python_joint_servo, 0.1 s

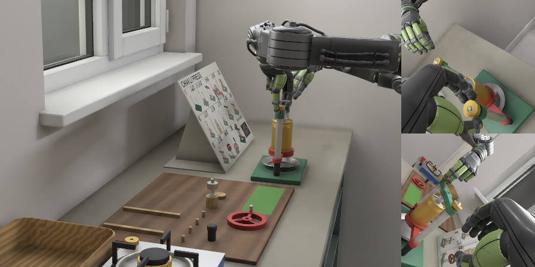R joints 53 31 -32 64 116 -84 -85, 553 -132 207, 11 59 -80, -15 80 58, 30, tips 15 25 124, 21 69 125, 4 70 125, -12 70 122, -28 72 109. L joints 95 50 -95 102 115 -59 -40, 456 129 220, 1 2 -100, -8 100 2, 29, tips 16 -24 124, 24 -67 126, 7 -69 125, -10 -43 56, -22 -42 51. Torso joints 407. Base. Camera -394 1657 588, 57 -78 -25, -80 -60 2
right.servo_j([0.931, 0.538, -0.566, 1.111, 2.024, -1.458, -1.479])
right.gripper.move(0.030)
right.move_thumb(0.015, 0.025, 0.124)
right.move_index(0.021, 0.069, 0.125)
right.move_middle(0.004, 0.070, 0.125)
right.move_ring(-0.012, 0.070, 0.122)
right.move_little(-0.028, 0.072, 0.109)
left.servo_j([1.667, 0.869, -1.656, 1.777, 2.000, -1.025, -0.697])
left.gripper.move(0.029)
left.move_thumb(0.016, -0.024, 0.124)
left.move_index(0.024, -0.067, 0.126)
left.move_middle(0.007, -0.069, 0.125)
left.move_ring(-0.010, -0.043, 0.056)
left.move_little(-0.022, -0.042, 0.051)
torso.move(0.407)
base.move(0.000, 0.000, 0.000)

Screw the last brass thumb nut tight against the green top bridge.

right.servo_j([0.933, 0.538, -0.566, 1.110, 2.024, -1.459, -1.477])
right.move_index(0.021, 0.070, 0.125)
left.servo_j([1.784, 0.922, -1.795, 1.933, 1.754, -0.843, -0.169])
left.gripper.move(0.030)
left.move_thumb(0.016, -0.023, 0.124)
left.move_index(0.024, -0.071, 0.126)
left.move_middle(0.007, -0.070, 0.125)
left.move_ring(-0.010, -0.042, 0.058)
left.move_little(-0.022, -0.041, 0.052)
torso.move(0.406)
